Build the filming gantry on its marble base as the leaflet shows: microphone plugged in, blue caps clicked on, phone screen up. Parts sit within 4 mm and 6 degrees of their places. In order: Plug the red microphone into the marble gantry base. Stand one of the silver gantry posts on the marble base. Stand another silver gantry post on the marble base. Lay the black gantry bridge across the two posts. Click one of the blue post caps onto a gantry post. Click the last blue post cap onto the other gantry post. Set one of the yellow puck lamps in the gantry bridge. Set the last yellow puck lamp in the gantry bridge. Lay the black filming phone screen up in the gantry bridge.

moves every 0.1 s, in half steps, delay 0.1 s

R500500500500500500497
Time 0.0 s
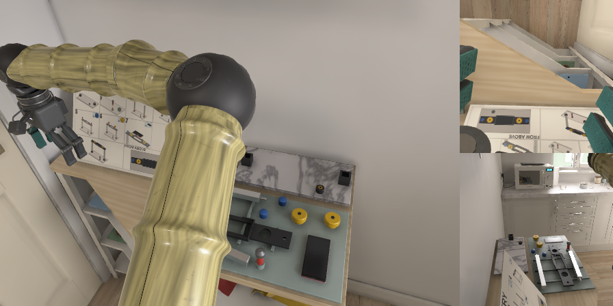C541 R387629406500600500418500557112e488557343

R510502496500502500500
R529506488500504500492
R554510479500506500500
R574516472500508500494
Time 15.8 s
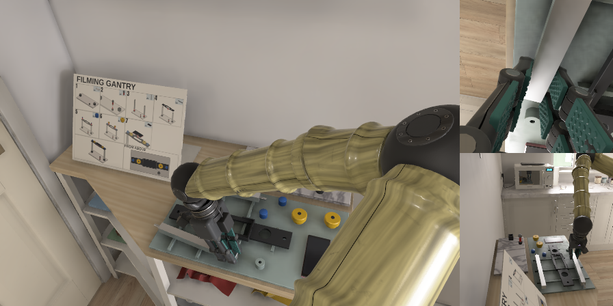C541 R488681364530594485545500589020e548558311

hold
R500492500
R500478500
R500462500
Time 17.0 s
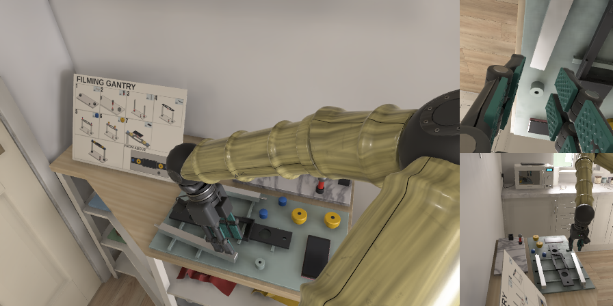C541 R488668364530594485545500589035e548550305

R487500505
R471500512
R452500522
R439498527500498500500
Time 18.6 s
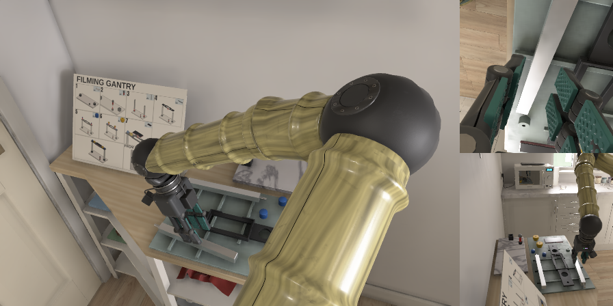C541 R468672374530594485544500590035e533554321

R498544499
R500536500
R500520500
hold
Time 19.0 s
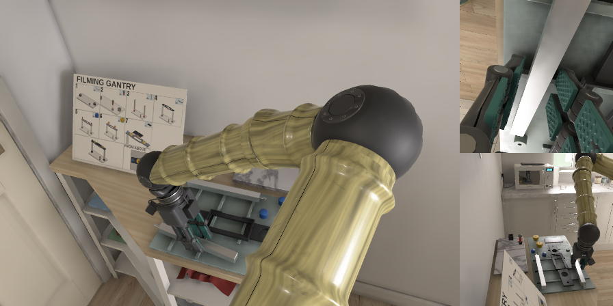C541 R468681374530594485544500590035e532560324

hold
R500500500500500500465
R500500500
hold
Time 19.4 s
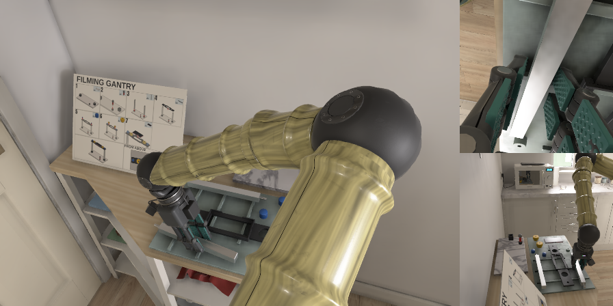C541 R468681374530594485544500590021e532560324

hold
hold
hold
R500480500
R502456501502500501500
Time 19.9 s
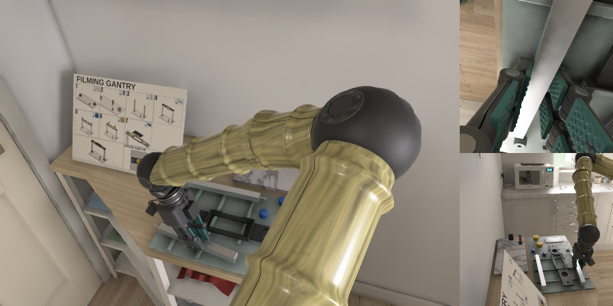C541 R468681374530594485544500590019e532560324

R517434507507506503500
R533424514515512506500
R551434523521516511500
R562448528527518513500
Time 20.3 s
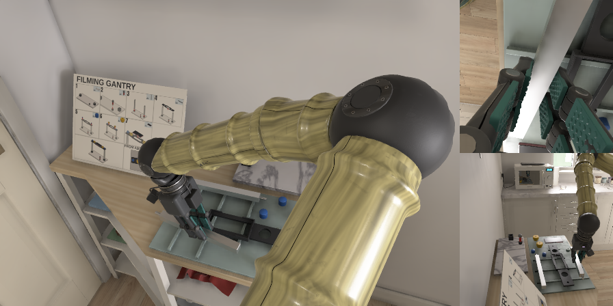C541 R472669375527596490548496588019e537553317

R566460529530522512500
R567460532530522512500
R567464532530520512500
R570466531530520512500
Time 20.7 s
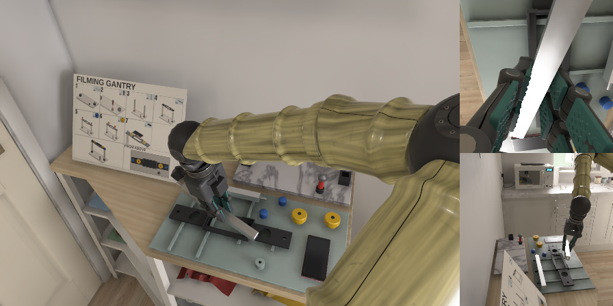C541 R486659382518598507561484577019e550549301

R571470531530522512500
R571472533530522512500
R573476534531522513500e552522437
R574480535531522513500
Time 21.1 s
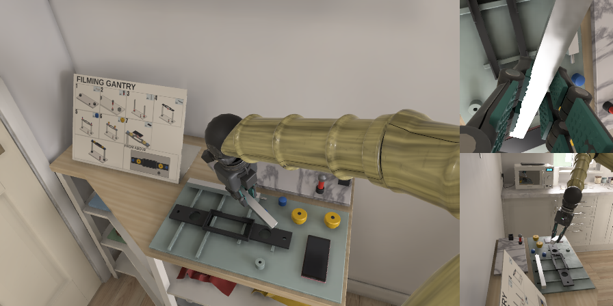C541 R501653388512596525575475562019e561550287

R575484533530522512500
R574484535530522510500
R574484535532520511500
R577484534531522513500
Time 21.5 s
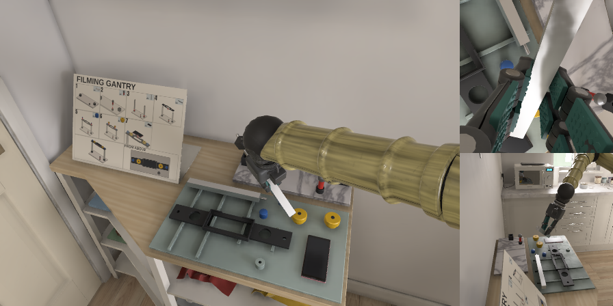C541 R517649396509589545586470542019e571555274

R577484534530522512500
R576484535530522512500e534546460
R574484535531522513500
R577484534531522513500
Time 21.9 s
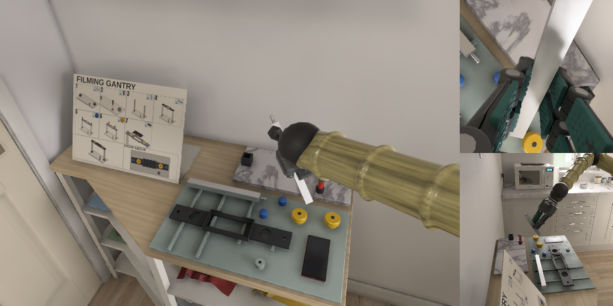C541 R534645403510578562594472521019e578563265

R577482534532522511500
R574484535530522510500
R574484535532522511500
R574486535531522513500
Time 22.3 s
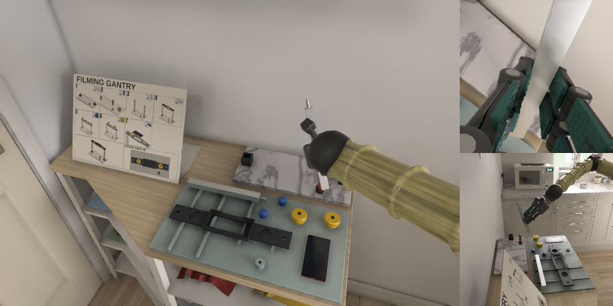C541 R550642410515564576598478500019e583573259

R573494532531522513500
R570506531532522511500
R564522528530520510500
R555532525529520510500
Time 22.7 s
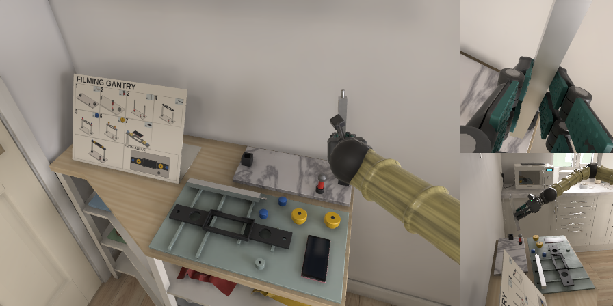C541 R566641417523547585597489480019e587588256

R540532519523516507500
R525524512516510504500
R510512506507506503500
hold
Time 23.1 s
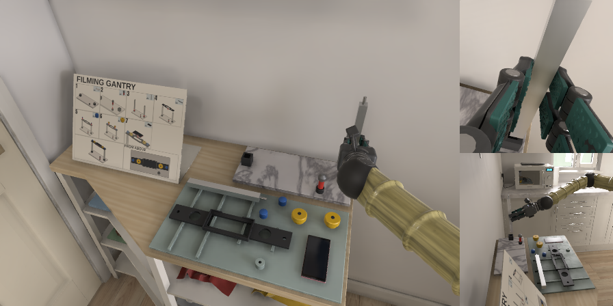C541 R576647421530535589595499469019e589604256

R497500501
hold
hold
hold
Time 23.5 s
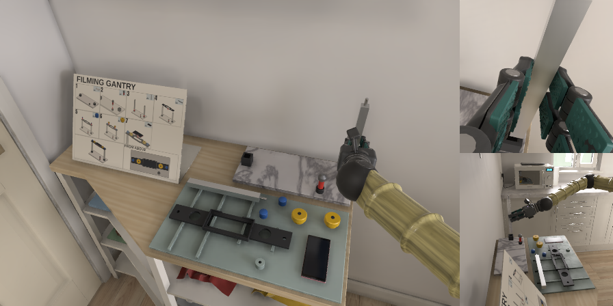C541 R576648421531534589595500467019e589605256

R497498501
R497496501
R497496501
hold
hold
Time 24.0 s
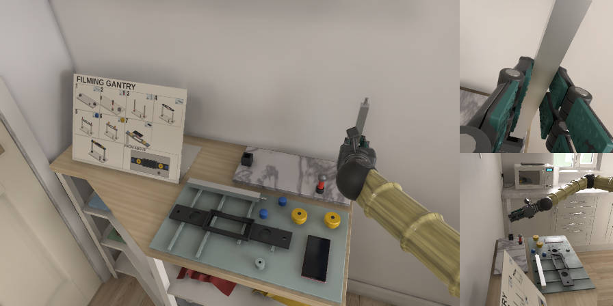C541 R576647421531535589595500467019e589605256

hold
R498502499503500499500e502516496
R498506499
R498510499
R496510500502498501500
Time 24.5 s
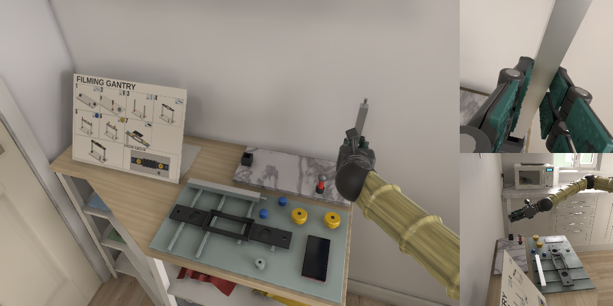C541 R576648421531534589595500467019e589607256

R496510500
R498510499503500499500
R500510500
R498510499
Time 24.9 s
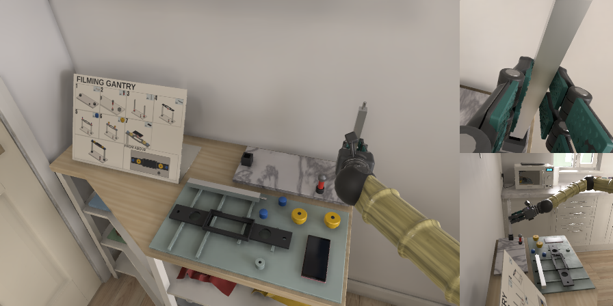C541 R575651421530533590595500468019e589609256

R498508499
R498510499
R500510500
R500510500
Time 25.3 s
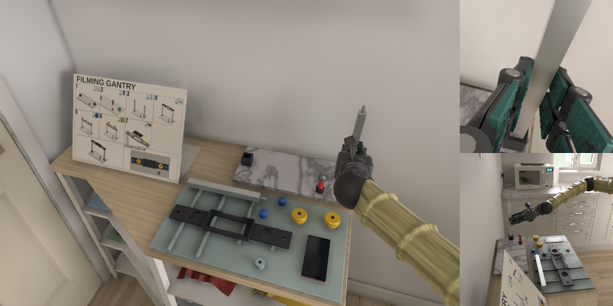C541 R575653421530532590595500468019e589611256

R498510499
R498510499
R497510501
R498510499
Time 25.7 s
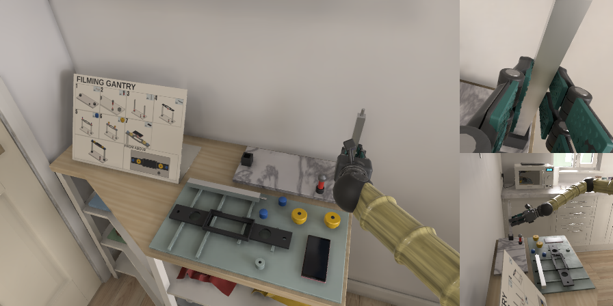C541 R575655421530532590595500468019e589613256

R498510499
R498510499
R498510499
R498510499
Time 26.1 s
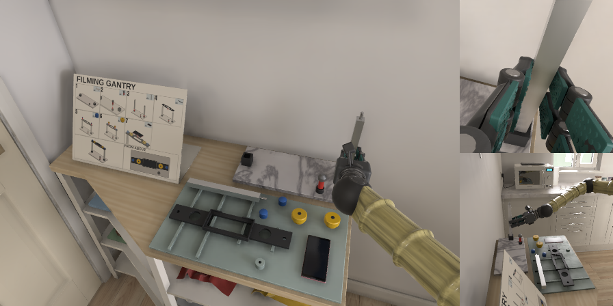C541 R575658421530532590595500468019e588614256

R498512499
R500512500
hold
R498500499
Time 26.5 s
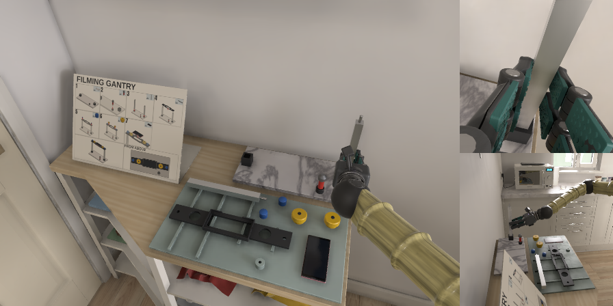C541 R575660421530532590595500468019e588616256

R498498499
hold
hold
R500498500499500502514
hold
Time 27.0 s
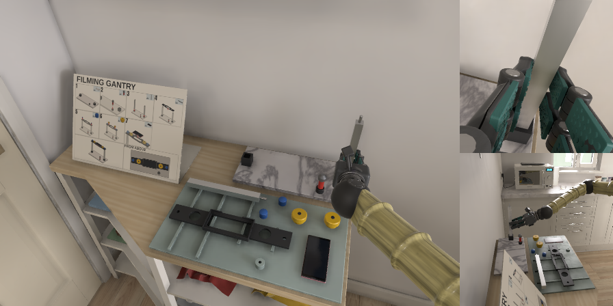C541 R575660421530532590595500468019e588616256

hold
hold
R496498490
R490496472
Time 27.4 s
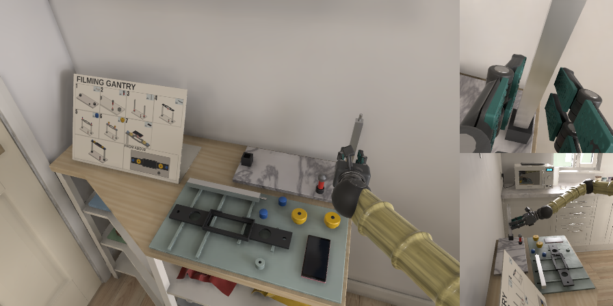C541 R575660421530532590595501468034e588616256

R477494460498504504500
R460496455494508510500
R448500468491514518500
R444502488488520525500
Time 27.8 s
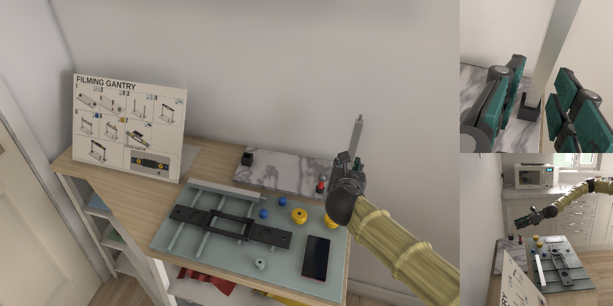C541 R570659413532536587593505464034e589614251

R443506503484522528500
R441506506484522528500
R441506506484522528500
R443506507484520528500e484498554
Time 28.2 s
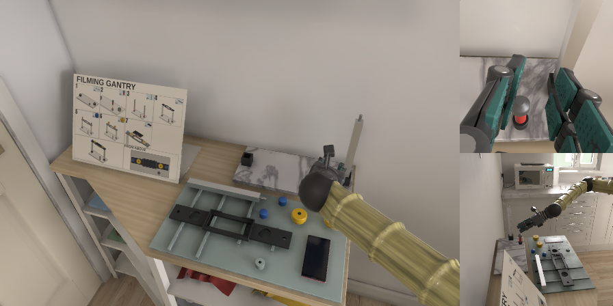C541 R558661412536551578584519449034e588611259

R445506508484520528500
R444506505484522528500
R444500505487522527500
R442506504487522527500
